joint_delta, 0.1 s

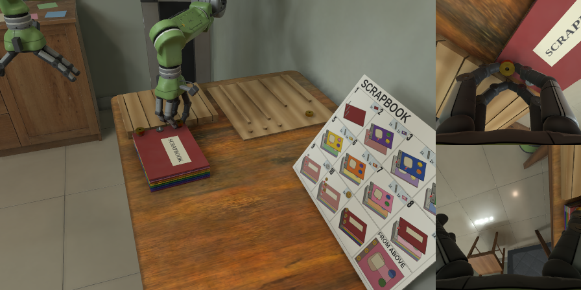R joints 12 0 83 21 48 -131 -59, 548 -300 198, 0 0 -100, -7 100 0, 126, tips 18 -100 127, 18 103 129, -18 101 129, -18 -103 128. L joints -17 -3 57 40 39 -115 -156, 517 58 58, 0 -1 -100, 85 -53 1, 18, tips 18 15 146, 18 -20 146, -18 -5 143, -18 5 143. Torso joints 726. Base. Camera 1448 226 654, -81 -3 -59, -4 100 0

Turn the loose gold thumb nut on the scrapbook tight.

R500501500500500500500500t500499499i500500500m500501500r500500500 L501500496502497504489485t499479490i501528487m500519489r500481489 B500500500
